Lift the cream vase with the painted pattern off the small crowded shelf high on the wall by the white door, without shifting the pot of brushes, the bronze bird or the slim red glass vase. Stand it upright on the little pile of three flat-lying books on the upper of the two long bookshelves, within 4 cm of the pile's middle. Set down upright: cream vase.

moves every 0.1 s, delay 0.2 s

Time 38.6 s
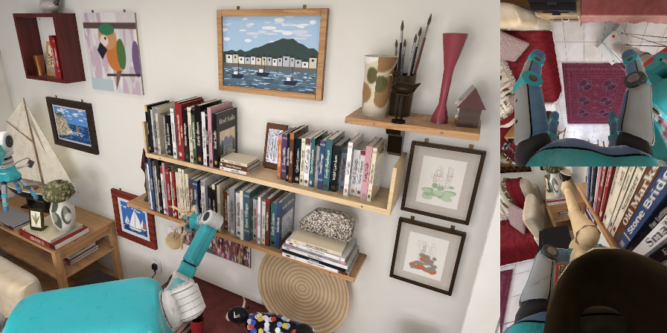C521 R434711625439543567573563527020t500485620i514500622m500519622r482500620e436736545 L295643547499600500597501525126t500573623i573500623m500427623r427500623e303628486

R501477499e501479500 L501478498e499479499
R500477499e501480500 L501478499e499479500
R500477498e501480500 L500477499e499479500
R500478498e501481499 L500479499e494479499
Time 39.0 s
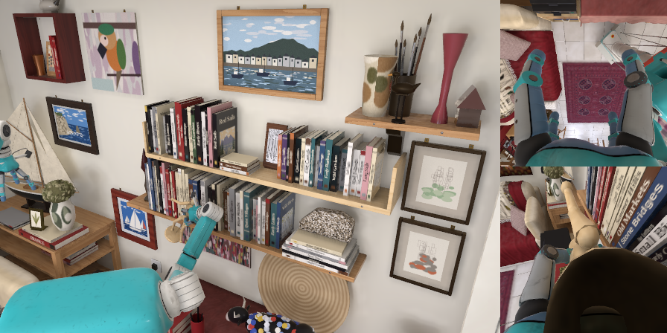C521 R434702625439543567573563527020t500485620i514500622m500519622r482500620e437727545 L295633547499600500597501525126t500573623i573500623m500427623r427500623e303618485

R501483498e501484497 L500484498e492479495
R500489499e502490498 L499489498e496485496
R500494499 L500494498
hold
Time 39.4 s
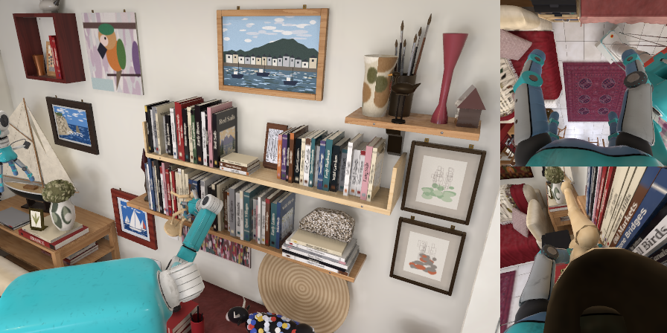C521 R434693625439543567573563527020t500485620i514500622m500519622r482500620e437719544 L295625547499600500597501525126t500573623i573500623m500427623r427500623e301609485

R501497499
hold
hold
R499491496501501501500
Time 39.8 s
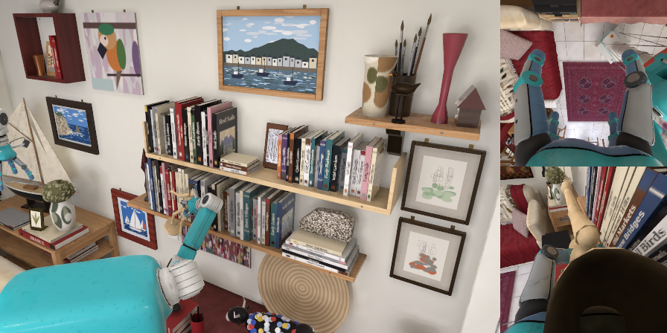C521 R434693626439543567573563527020t500485620i514500622m500519622r482500620e438718544 L295624547499600500597501525126t500573623i573500623m500427623r427500623e301607484

R497484495502501502500
R495477493503502502500
R494472491503503503500
R494464489504503504500
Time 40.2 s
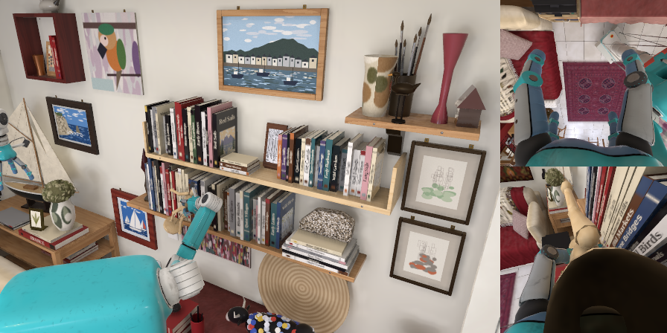C521 R433690625439541568572563527020t500485620i514500622m500519622r481500620e437717544 L295624547499600500597501525126t500573623i573500623m500427623r427500623e301607484

R493457487506504505500
R494454484506505505500
R496452483506505505500
R498450482507505505500
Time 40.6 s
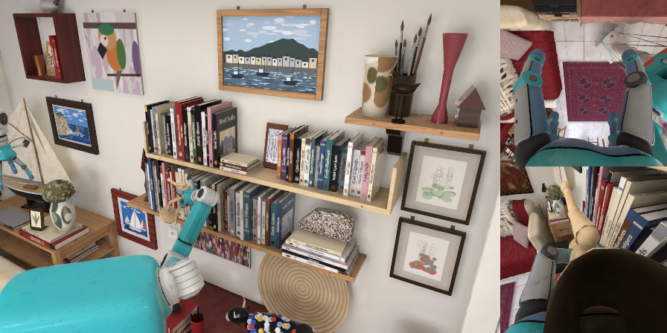C521 R430675621440534573570566527020t500485620i514500622m500519622r481500620e433712546 L295624547499600500597501525126t500573623i573500623m500427623r427500623e301607484

R499451482508506505500
R500451480508506505500
R502452480508506505500
R505453480509506505500
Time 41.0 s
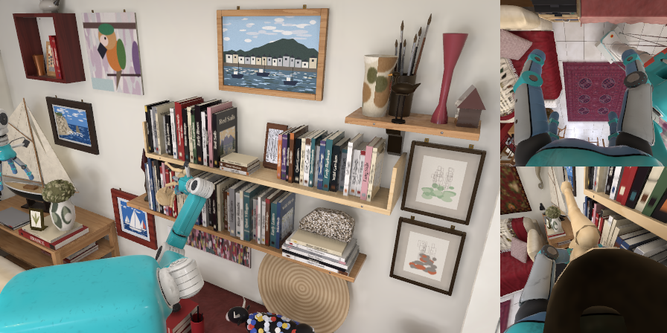C521 R429655614445522580568568528020t500485620i514500622m500519622r481500620e429704548 L295624547499600500597501525126t500573623i573500623m500427623r427500623e301607484

R507453479509506506500
R510454478509506506500
R511454477509506505500
R512455475510506505500
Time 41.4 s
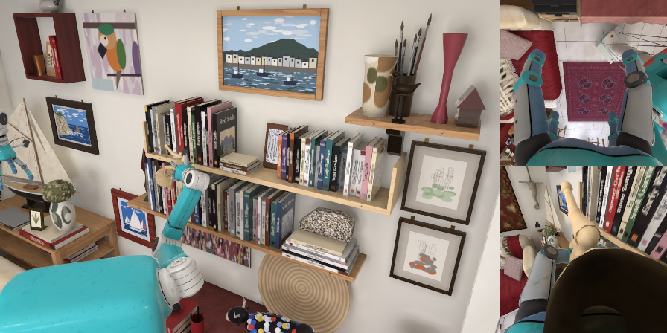C521 R431635606451508587565569530020t500485620i514500622m500519622r481500620e426695550 L295624547499600500597501525126t500573623i573500623m500427623r427500623e301607484

R514457475510507505500
R516458474510507505500
R517458474509508504500
R519459473509509504500
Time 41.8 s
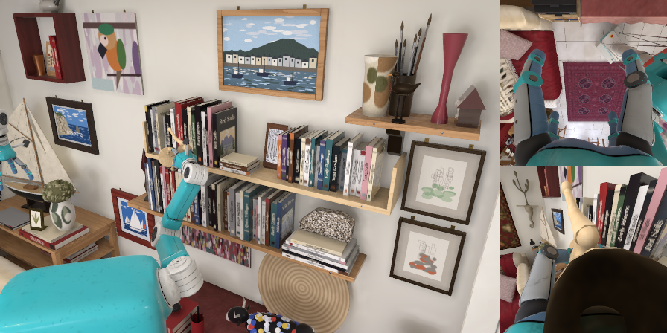C521 R437616596460493591563570534020t500485620i514500622m500519622r481500620e426684552 L295624547499600500597501525126t500573623i573500623m500427623r427500623e301607484

R521461473509509503500
R525463474508510503500
R529466476507511503500
R534469479507512502500e520476503
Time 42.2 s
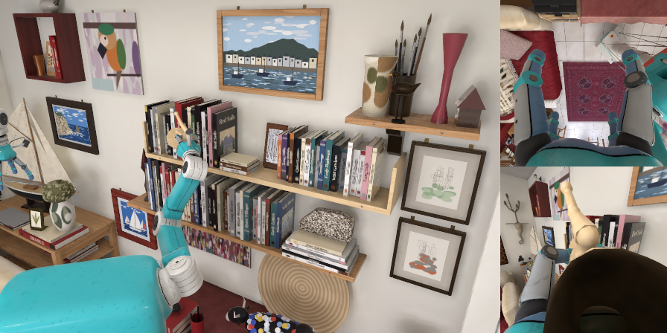C521 R445598585472479594564569535020t500485620i514500622m500519622r481500620e429672554 L295624547499600500597501525126t500573623i573500623m500427623r427500623e301607484

R537472481506513502500e525480504
R540474483505513502500e525479502
R542475483505513501500
R542477484505514501500
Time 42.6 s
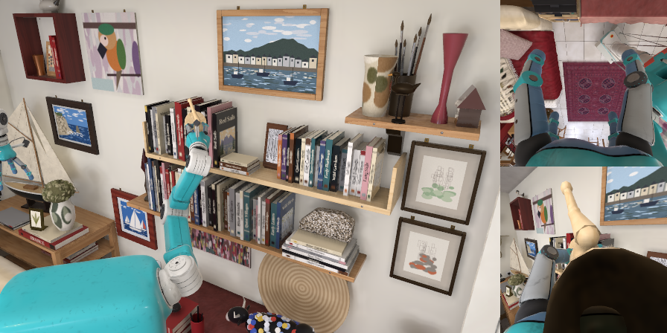C521 R460585576490470595567568529020t500485620i514500622m500519622r481500620e437661555 L295624547499600500597501525126t500573623i573500623m500427623r427500623e301607484

R542478484505514501500
R543479483504514501500
R544480482504514500500
R544482482503514500500
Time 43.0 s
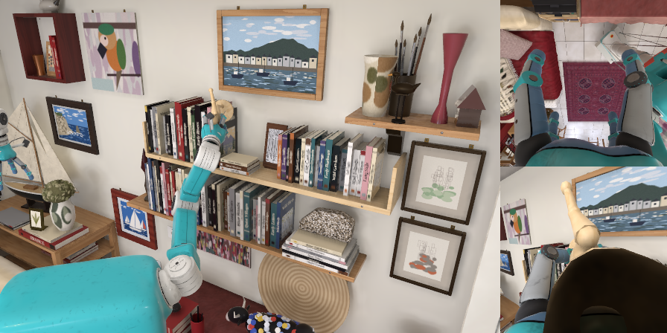C521 R478576570510464593571568519020t500485620i514500622m500519622r481500620e447653555 L295624547499600500597501525126t500573623i573500623m500427623r427500623e301607484

R543482480503514500500e530488495
R543482480503514500500
R544483481503515500500
R544484481502515500500
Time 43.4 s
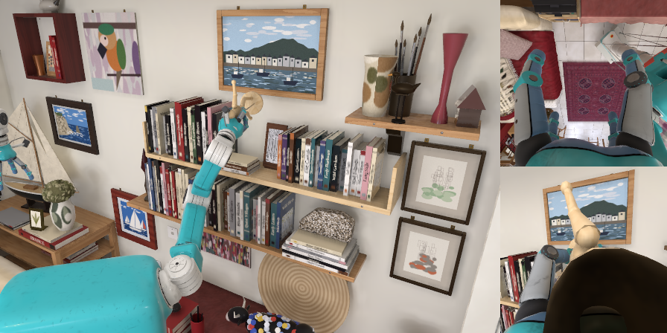C521 R498568563529460587574567506020t500485620i514500622m500519622r481500620e459646553 L295624547499600500597501525126t500573623i573500623m500427623r427500623e301607484

R543485480502515499500
R543486480502515499500
R542488482502514500500
R538490484501512500500e524498492
